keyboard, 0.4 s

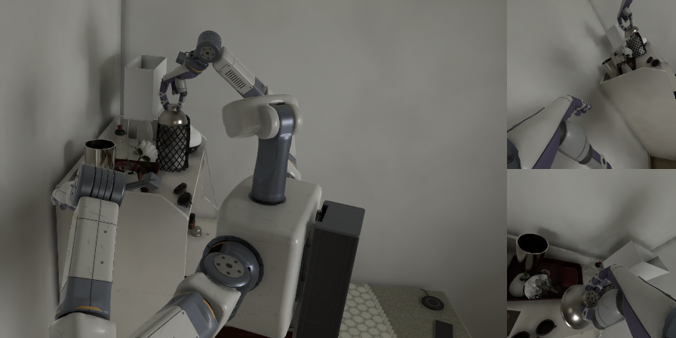R -199 428 1501, 0 100 0, -86 0 50, 27, tips 15 27 124, 24 67 125, 6 70 125, -10 42 56, -22 42 51. L -274 506 878, -12 95 30, 53 32 -79, 96, tips 15 12 123, 21 -106 124, 4 -106 125, -13 -107 122, -28 -104 102. Base. Camera 1039, 4 37 93, 99 -11 0

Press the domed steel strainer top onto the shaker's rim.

R> a65 f4 s57 q3 x15
